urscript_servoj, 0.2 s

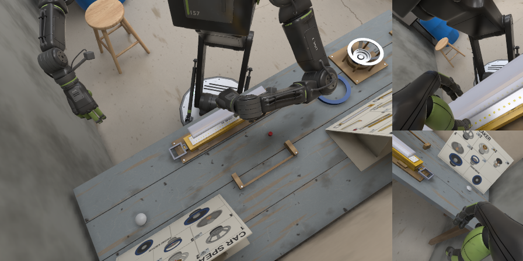R joints 69 77 -73 104 99 -53 -24, 461 -333 156, -1 0 -100, 71 70 0, 42, tips 15 18 124, 23 75 125, 6 75 125, -10 41 66, -21 39 60. L joints 35 38 -44 113 91 -101 -73, 305 126 80, 0 -1 -100, 71 71 -1, 42, tips 15 -13 124, 23 -70 125, 6 -70 125, -10 -42 56, -22 -42 51. Torso joints 457. Base. Camera 743 180 951, -34 -17 -93, -25 96 -8
servoj([1.1973, 1.3524, -1.2768, 1.8068, 1.7334, -0.9187, -0.4262]) # right
rq_move(144) # right
set_thumb([0.015, 0.018, 0.124]) # right
set_index([0.023, 0.075, 0.125]) # right
set_middle([0.006, 0.075, 0.125]) # right
set_ring([-0.010, 0.041, 0.066]) # right
set_little([-0.021, 0.039, 0.060]) # right
servoj([0.6144, 0.6608, -0.7606, 1.9778, 1.5953, -1.7557, -1.2818]) # left
rq_move(144) # left
set_thumb([0.015, -0.013, 0.124]) # left
set_index([0.023, -0.070, 0.125]) # left
set_middle([0.006, -0.070, 0.125]) # left
set_ring([-0.010, -0.042, 0.056]) # left
set_little([-0.022, -0.042, 0.051]) # left
set_torso([0.457])
set_base([0.000, 0.000, 0.0000])

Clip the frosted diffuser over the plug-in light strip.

servoj([0.6525, 0.6696, -0.7864, 1.9376, 1.6082, -1.7422, -1.3115]) # left
rq_move(183) # left
set_thumb([0.016, -0.031, 0.122]) # left
set_index([0.022, -0.062, 0.124]) # left
set_middle([0.006, -0.062, 0.123]) # left
set_ring([-0.010, -0.042, 0.057]) # left
set_little([-0.021, -0.041, 0.052]) # left
